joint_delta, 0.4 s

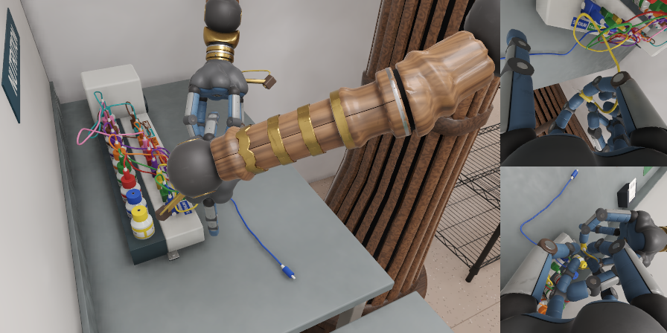R joints 58 44 -115 109 31 -48 57, 591 26 1085, 38 52 -76, 89 2 45, 28, tips 0 -24 179, 24 0 179, 0 24 179, -24 0 179. L joints 36 56 -105 62 -62 68 -17, 604 49 1040, -39 -66 -65, 86 -51 0, 6, tips 0 12 161, 128 0 172, 0 -14 161, -116 0 177. Torso joints 709. Base. Camera 861 628 1562, -40 -67 -63, -86 51 1

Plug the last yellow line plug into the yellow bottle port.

R472496515473514502493486t500508500i493500500m500492500r507500500 L500500499501499499501494t500482484i501500499m499525480r500500500
